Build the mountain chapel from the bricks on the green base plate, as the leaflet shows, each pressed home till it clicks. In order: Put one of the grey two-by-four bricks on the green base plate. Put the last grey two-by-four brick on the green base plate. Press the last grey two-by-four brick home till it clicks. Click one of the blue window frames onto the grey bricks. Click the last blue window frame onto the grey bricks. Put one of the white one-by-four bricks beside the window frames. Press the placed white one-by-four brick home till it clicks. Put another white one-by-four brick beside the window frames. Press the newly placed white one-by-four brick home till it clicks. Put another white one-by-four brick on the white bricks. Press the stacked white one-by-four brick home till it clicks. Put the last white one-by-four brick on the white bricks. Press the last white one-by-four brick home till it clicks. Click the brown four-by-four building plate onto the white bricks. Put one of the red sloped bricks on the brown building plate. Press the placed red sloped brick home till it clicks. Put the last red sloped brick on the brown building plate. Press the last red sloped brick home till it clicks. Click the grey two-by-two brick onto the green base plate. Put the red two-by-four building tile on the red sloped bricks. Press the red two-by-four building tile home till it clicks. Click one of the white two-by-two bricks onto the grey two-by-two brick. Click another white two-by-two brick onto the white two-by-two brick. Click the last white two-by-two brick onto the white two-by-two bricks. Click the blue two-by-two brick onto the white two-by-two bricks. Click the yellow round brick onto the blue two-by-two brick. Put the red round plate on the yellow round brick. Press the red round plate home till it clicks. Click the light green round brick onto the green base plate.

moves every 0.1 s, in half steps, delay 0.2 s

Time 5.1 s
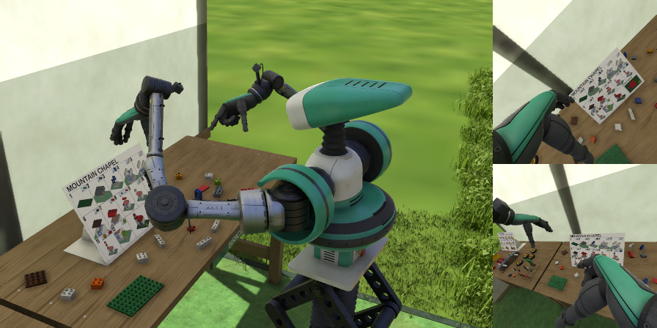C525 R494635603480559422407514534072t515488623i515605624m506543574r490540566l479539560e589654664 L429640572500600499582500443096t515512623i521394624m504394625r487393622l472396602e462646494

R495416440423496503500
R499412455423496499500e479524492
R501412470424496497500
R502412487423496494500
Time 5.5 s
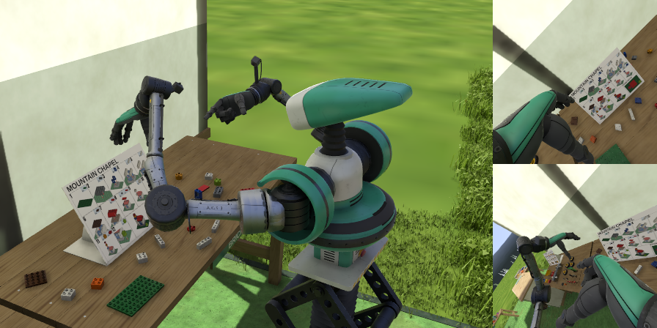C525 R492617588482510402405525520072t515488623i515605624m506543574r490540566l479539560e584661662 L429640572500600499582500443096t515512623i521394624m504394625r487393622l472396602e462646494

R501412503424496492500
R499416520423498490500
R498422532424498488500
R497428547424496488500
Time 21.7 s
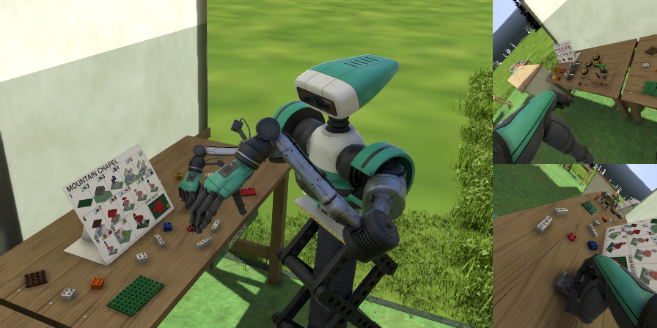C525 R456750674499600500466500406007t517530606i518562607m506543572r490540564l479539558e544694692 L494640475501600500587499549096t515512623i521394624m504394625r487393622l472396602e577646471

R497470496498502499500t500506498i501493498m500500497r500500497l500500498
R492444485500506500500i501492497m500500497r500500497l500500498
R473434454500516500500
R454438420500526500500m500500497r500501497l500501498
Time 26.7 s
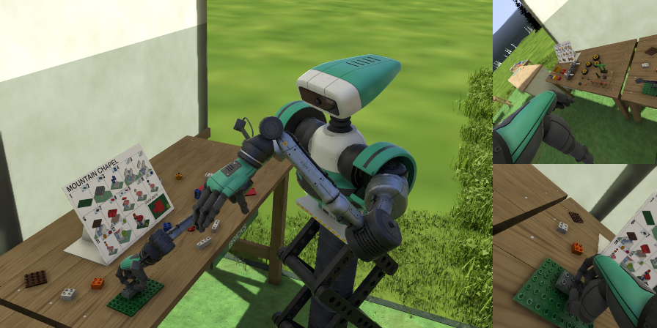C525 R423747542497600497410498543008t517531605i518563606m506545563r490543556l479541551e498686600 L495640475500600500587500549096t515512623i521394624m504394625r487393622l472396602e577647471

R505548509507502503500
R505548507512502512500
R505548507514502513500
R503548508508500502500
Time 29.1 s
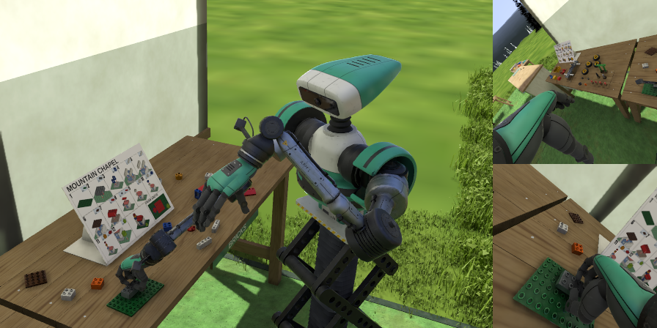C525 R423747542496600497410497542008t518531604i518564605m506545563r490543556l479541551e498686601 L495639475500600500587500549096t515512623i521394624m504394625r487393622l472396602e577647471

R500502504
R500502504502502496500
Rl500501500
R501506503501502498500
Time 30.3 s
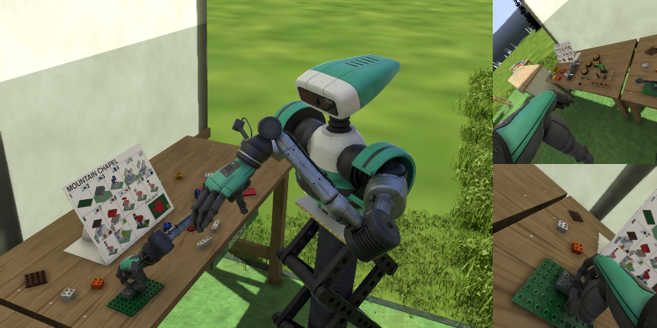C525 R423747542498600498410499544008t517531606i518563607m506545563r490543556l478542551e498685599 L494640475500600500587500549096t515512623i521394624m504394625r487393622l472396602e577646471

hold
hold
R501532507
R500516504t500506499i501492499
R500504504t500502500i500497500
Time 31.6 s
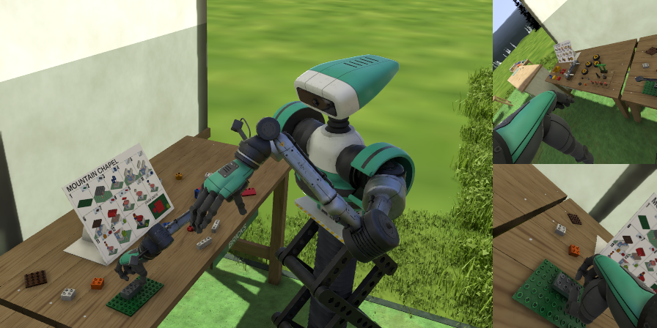C525 R423743543499600499409500542011t517529605i518565606m506545563r490543556l478542551e496687604 L494640475501600500587499549096t515512623i521394624m504394625r487393622l472396602e577646471

R526390575501440498500t498489503i498513503m500501504r500500502l500500503
R533406593501434498500t498485510i498516511r500500502l500500502
R535418608501430498500t499485516i499513516r500500502l500500502
R540436617501426498500t500488514i500507512m500500501r500500502
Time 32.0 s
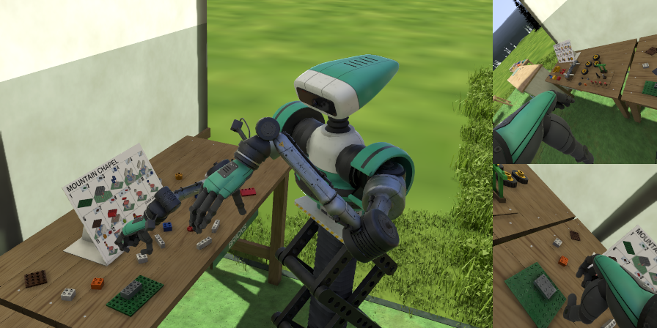C525 R426718552499600499401499510023t516520607i517574608m506543573r490541563l479540557e490689626 L493640475501600500587499549096t515512623i521394624m504394625r487393622l472396602e577646471

R541448622501426498500t500494507i500504505
R542460625499424497500
R542466625499426497500
R538476611500436500500
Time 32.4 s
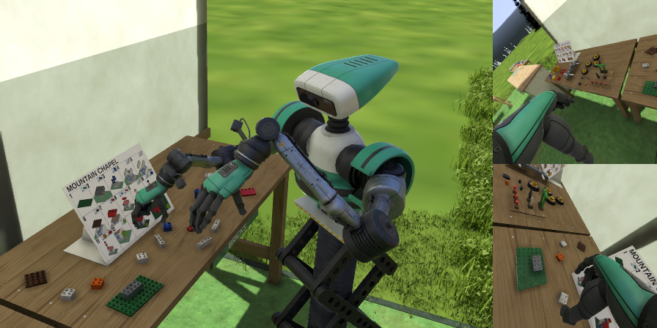C525 R433705572499600499406498467046t515505623i515587624m506544574r490541565l479540559e492688658 L493640475501600500587499549096t515512623i521394624m504394625r487393622l472396602e577646471

R532484595500446500500
R530488585499452497500
R528488580499456497500e552456563
R528492580500458500500e552508534
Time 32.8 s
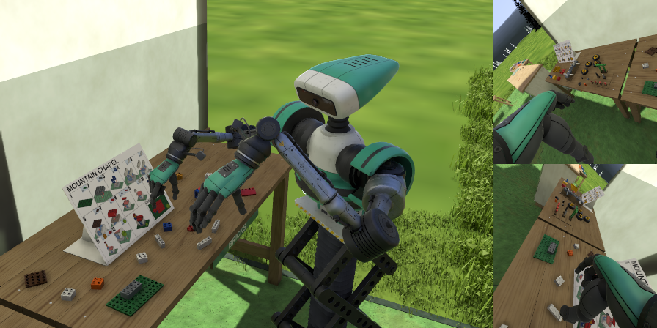C525 R442699596498600499431498428047t515505623i515589624m506544574r490541566l479540559e502675685 L494640475501600500587499549096t515512623i521394624m504394625r487393622l472396602e577646471

R526496584500460500500
R529498601501458498500
R536498619501456498500
R543502632501464498500
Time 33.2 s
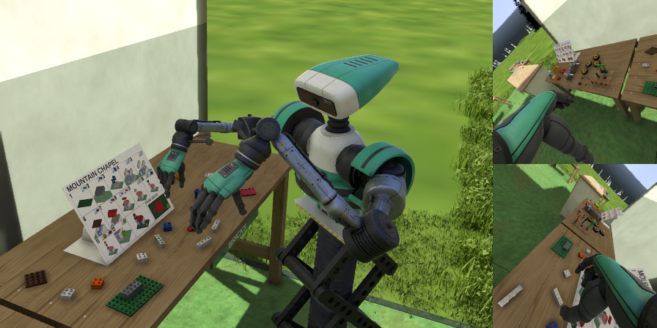C525 R449698614498600499460498408047t515505623i515589624m506544574r490541566l479540559e514673694 L494640475501600500587499549096t515512623i521394624m504394625r487393622l472396602e577646471

R546504635501480498500
R546510635501492498500
R544514634e573526504
R545522633e575502516
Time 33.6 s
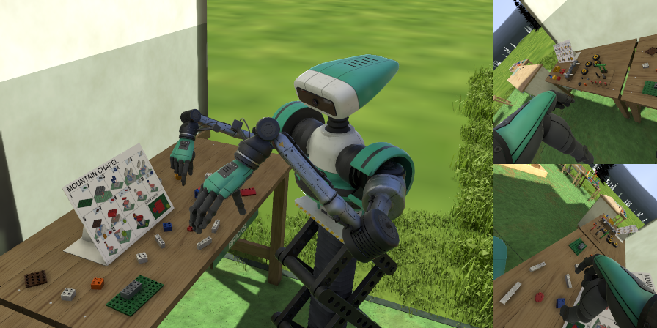C525 R457698639498600499482498402047t515505623i515589624m506544574r490541566l479540559e527685695 L493640475501600500587499549096t515512623i521394624m504394625r487393622l472396602e577646471

R545526633e576480526
R546534631e574472526
R542542629e567466523
R541556624e557472516
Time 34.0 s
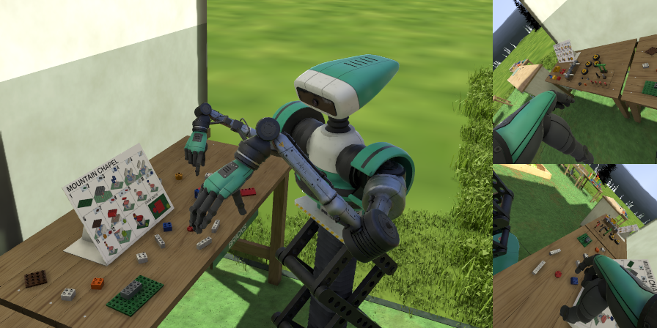C525 R466702665498600499484498401047t515505623i515589624m506544574r490541566l479540559e543688697 L493640475501600500587499549096t515512623i521394624m504394625r487393622l472396602e577647471

R539566618e544486506
R537584604e530502497
R531600588e519508493
R523608564
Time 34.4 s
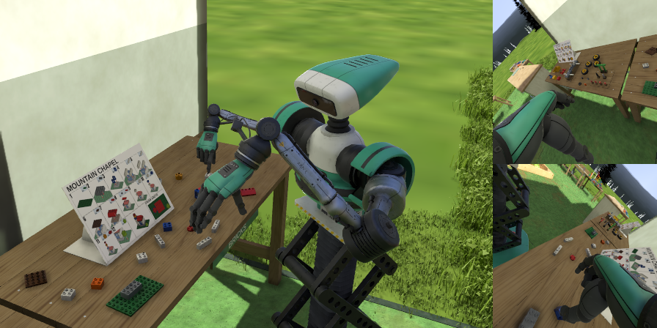C525 R475713690498600499483499401047t515505623i515589624m506544574r490541566l479540559e555683700 L494640475501600500587499549096t515512623i521394624m504394625r487393622l472396602e577647471

R514606540
R506588520
R503564508
R501536503
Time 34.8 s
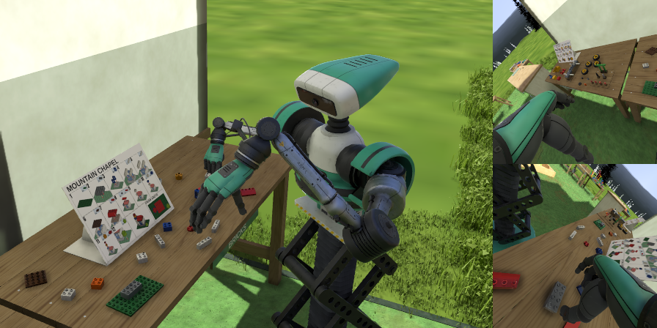C525 R480734704499600499483499401047t515505623i515589624m506544574r490541566l479540559e557685698 L494640475501600500587499549096t515512623i521394624m504394625r487393622l472396602e577646471

hold
hold
hold
R500510500
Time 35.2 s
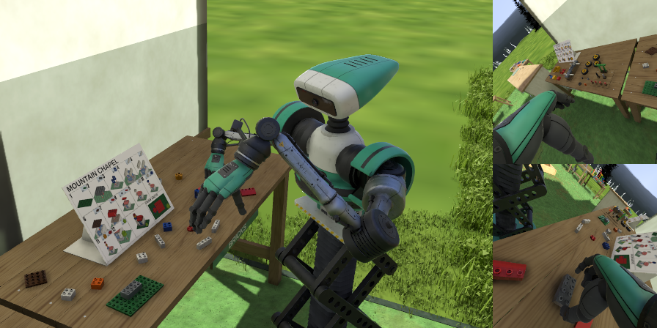C525 R480743705499600500483499401047t515505623i515589624m506544574r490541566l479540559e556687697 L493640475501600500587499549096t515512623i521394624m504394625r487393622l472396602e577646471

R500520500
R500526500
R500526500
R500522500
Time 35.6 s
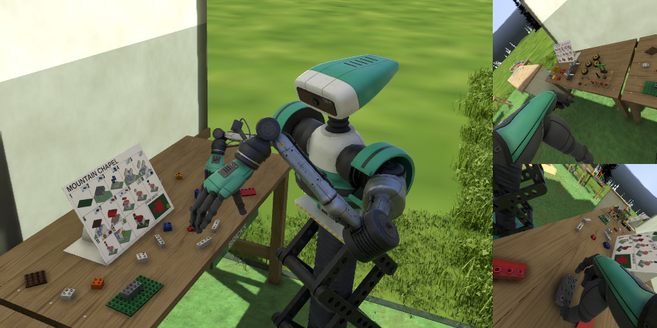C525 R480745705499600500483500401047t515505623i515589624m506544574r490541566l479540559e556688697 L494640475501600500587499549096t515512623i521394624m504394625r487393622l472396602e577646471

R500516500t500501498i500497496
R500510500t500505492i500495492
hold
Rt500504492i500496493
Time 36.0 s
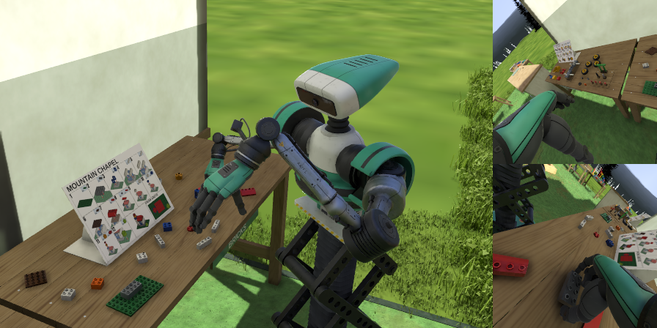C525 R480749705499600500483500401046t515505623i515588623m506544574r490541566l479540559e555689696 L494640475501600500587499549096t515512623i521394624m504394625r487393622l472396602e577646471

Rt500503501i500497502
R500500500t500506503i501493503m500500498r500500498l500500498
Rt500511503i501489502m500500497r500500497
Ri501488499m500500497l501500497
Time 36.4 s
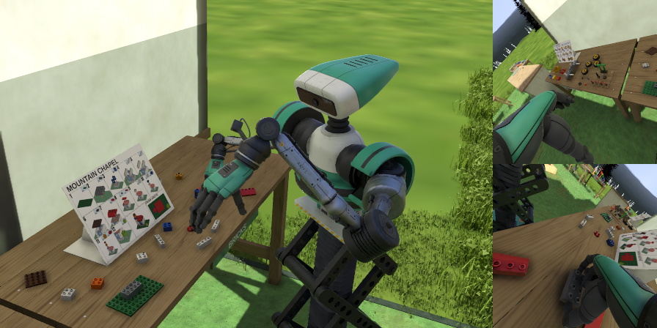C525 R480750705499600500483500401040t515509615i515584615m506544574r490541566l479540559e555689696 L494640475501600500587499549096t515512623i521394624m504394625r487393622l472396602e577646471

Rt501512498i501489497m500500497r500500497
R500494500m500500497r500500497l501501498
R500472496m500500497l500500498
R499446488m500500497r500500497l500500498
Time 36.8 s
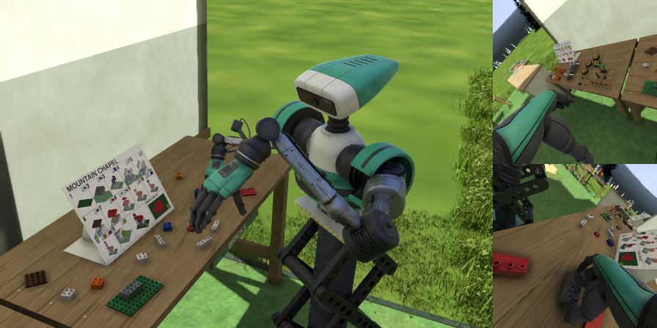C525 R480750705499600500483500401039t515510619i515583618m506544571r490540563l479540557e554689696 L494640475501600500587499549096t515512623i521394624m504394625r487393622l472396602e577646471

R494430457500502500500
R489428421500504500500m500500497r500501497l500501498e524494500
R486444391501506498500
R483462374498506499500m500500497l500501498
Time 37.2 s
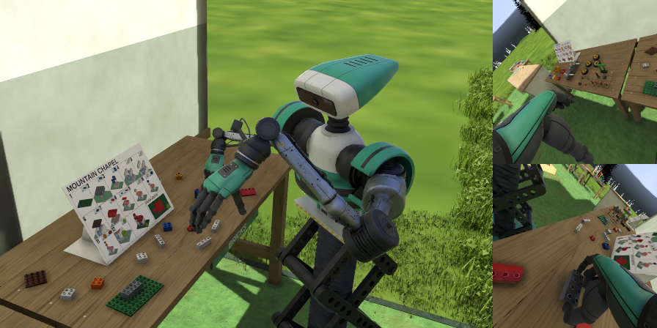C525 R480743704498600500483500401039t516510617i515583617m506544567r490540559l479540554e557688696 L493640475501600500587499549096t515512623i521394624m504394625r487393622l472396602e577646471

R482480367498508499500
R481488364498508499500m500501498r499501499l500501498
R481496364498508499500
R479498363497508501500
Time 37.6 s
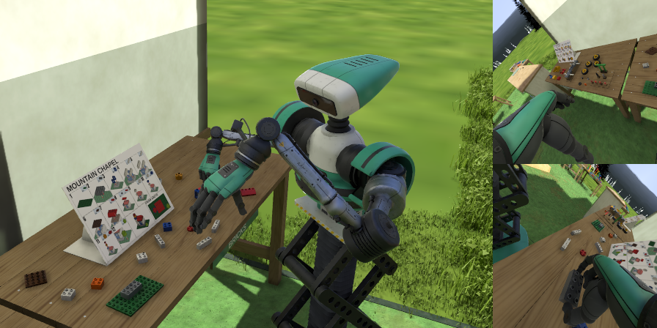C525 R476732678499600500478500402039t515510617i515583617m506544564r490541557l478541552e560690695 L494640475501600500587499549096t515512623i521394624m504394625r487393622l472396602e577646471

R480500362499508502500
R480500362499508502500
R479500363499508502500
R480500366497506501500
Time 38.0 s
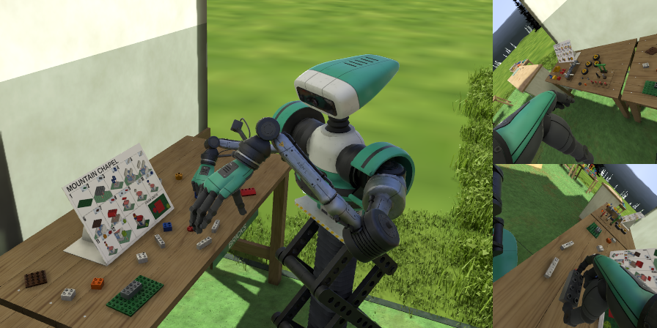C525 R472731650500600500473500404039t515510617i515583617m506545563r490542556l478542551e556693693 L494640475501600500587499549096t515512623i521394624m504394625r487393622l472396602e577646471

R481498373497506501500
R482500385
R486500409499504502500
R489500435
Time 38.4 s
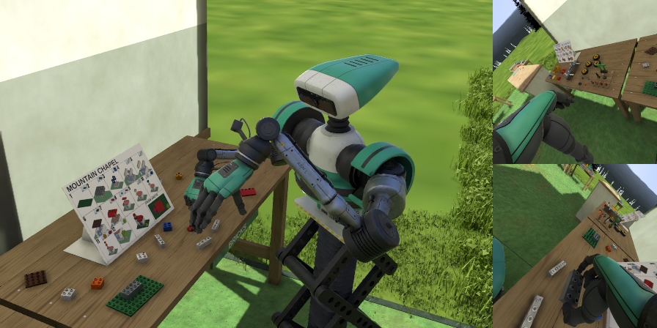C525 R468731623500600500469500405039t515510617i515583617m506545563r490542556l478542551e543696690 L494640475501600500587499549096t515512623i521394624m504394625r487393622l472396602e577646471

R494500466
R497500488
hold
hold
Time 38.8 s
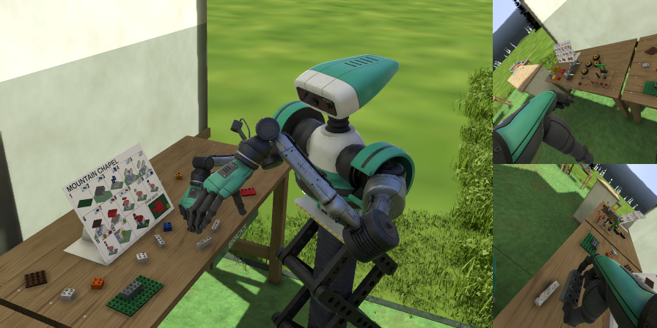C525 R465731608499600500467499406039t515510617i515583617m506545563r490542556l478542551e533698687 L493640475501600500587499549096t515512623i521394624m504394625r487393622l472396602e577646471

hold
B501492501
B503479501
B505464502
B506453502
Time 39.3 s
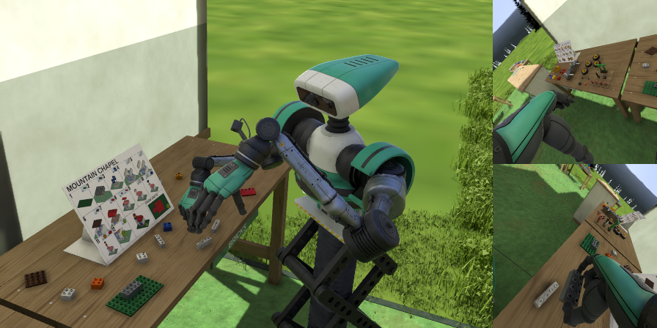C525 R465731608499600499467499406039t515510617i515583617m506545563r490542556l478542551e533698687 L494640475501600501587499549096t515512623i521394624m504394625r487393622l472396602e577646471

B506446503
B507445503
B506451503
B505461502
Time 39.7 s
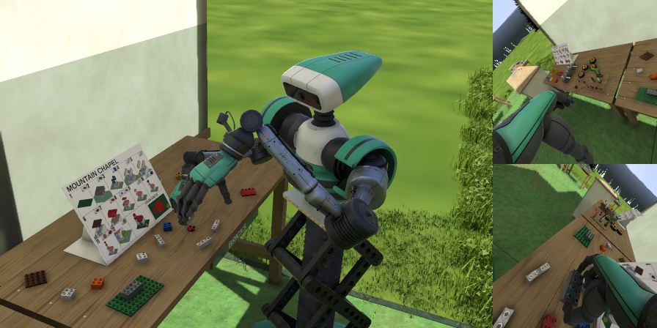C525 R454731622499600499468499405039t515510617i515583617m506545563r490542556l478542551e521698701 L483640489501600500587499550096t515512623i521394624m504394625r487393622l472396602e567646486

B503475501
hold
hold
hold
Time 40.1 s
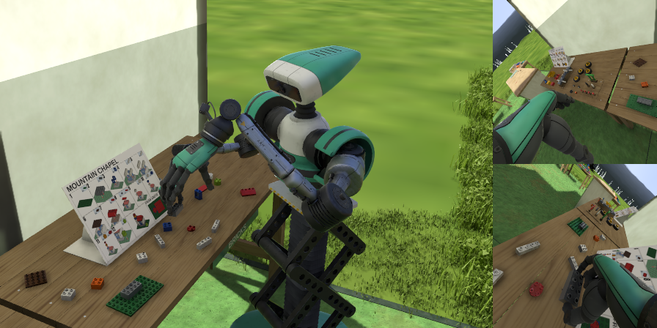C525 R443731636499600499468499405039t515510617i515583617m506545563r490542556l478542551e511698714 L473640503501600500586499551096t515512623i521394624m504394625r487393622l472396602e557646499

hold
hold
hold
hold
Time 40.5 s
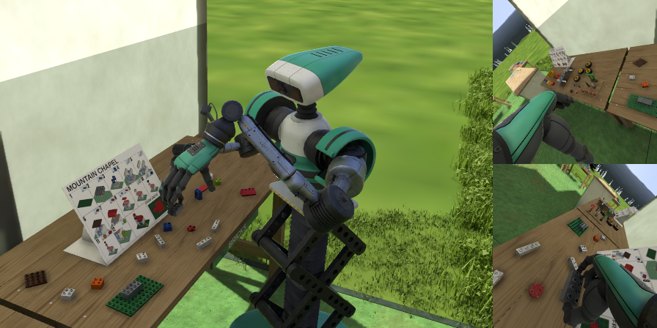C525 R444731634499600499468499405039t515510617i515583617m506545563r490542556l478542551e511698714 L474640501501600501586499551096t515512623i521394624m504394625r487393622l472396602e558646499

hold
hold
hold
R497500496
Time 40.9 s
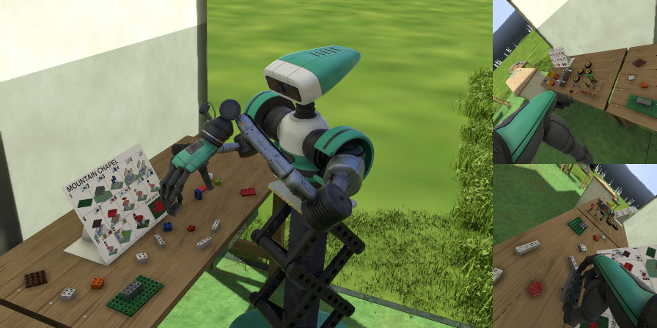C525 R444731635499600499468499405039t515510617i515583617m506545563r490542556l478542551e511698714 L473640502501600500586499550096t515512623i521394624m504394625r487393622l472396602e557646499

R485500475
R471500449500502500500
R457498418
R448498395499504502500e424526419
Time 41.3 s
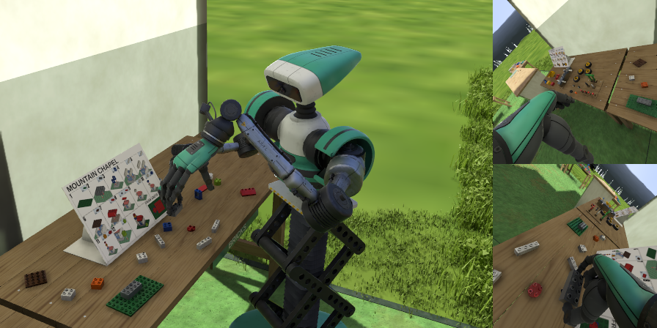C525 R443731633499600499468499405039t515510617i515583617m506545563r490542556l478542551e509698713 L474640502501600500586499551096t515512623i521394624m504394625r487393622l472396602e557646499

R444498380499506502500
R447500370498508504500
R453498367498508504500
R461498364498508504500
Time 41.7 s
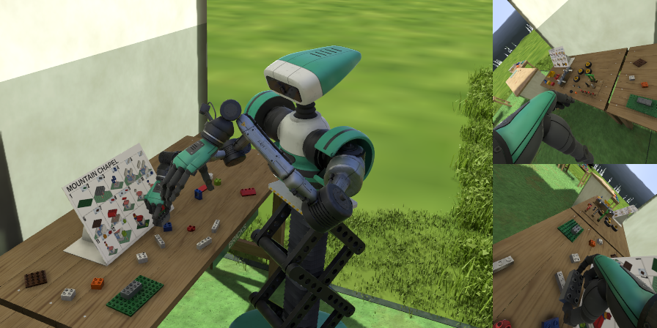C525 R434731617499600499466499406039t515510617i515583617m506545563r490542556l478542551e493703698 L474640502501600500586499551096t515512623i521394624m504394625r487393622l472396602e557646499

R471498362498508504500
R482498361498508504500
R499498360498508504500
R515500358496508503500
